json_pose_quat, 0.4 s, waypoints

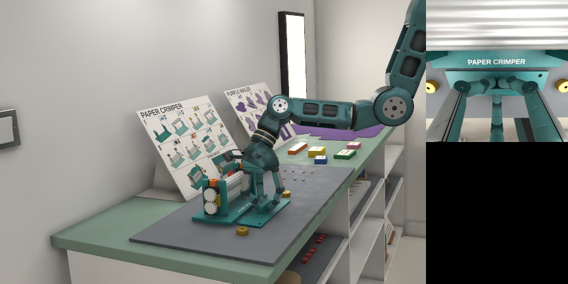R 509 -10 893, 0 0 -100, -84 -54 0, 12, tips 0 -12 150, 10 6 150, -17 10 152. Base. Camera 560 1089 1277, 6 -98 -19, -100 -4 -7
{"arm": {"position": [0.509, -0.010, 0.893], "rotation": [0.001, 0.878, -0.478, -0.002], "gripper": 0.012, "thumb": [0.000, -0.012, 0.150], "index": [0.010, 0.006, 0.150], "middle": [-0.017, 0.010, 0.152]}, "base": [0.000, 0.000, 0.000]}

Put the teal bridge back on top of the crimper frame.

{"arm": {"position": [0.533, -0.022, 1.017], "rotation": [-0.001, 0.878, -0.478, -0.005], "gripper": 0.000, "thumb": [0.000, -0.006, 0.147], "index": [0.001, 0.001, 0.144], "middle": [-0.002, 0.002, 0.144]}}
